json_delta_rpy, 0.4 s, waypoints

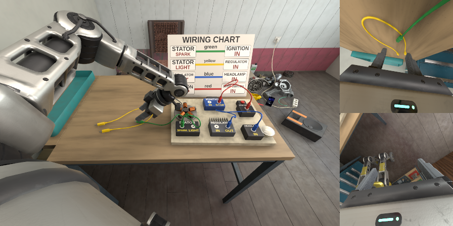R 280 -350 324, 0 0 -100, 0 -100 0, 110. L 402 336 63, -29 66 -69, -92 -40 0, 52. Base. Head 29 46. Camera 111 39 473, 61 33 -72, 48 -88 0

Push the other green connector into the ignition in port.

{"right": {"position": {"x": -0.4, "y": -0.4, "z": 0.2}}, "left": {"position": {"x": -0.3, "y": 4.3, "z": -10.1}, "rotation": {"roll": 0.2, "pitch": 0.0, "yaw": -0.3}}, "base": {"forward": -0.6, "left": 0.0, "turn_left": 0.0}}
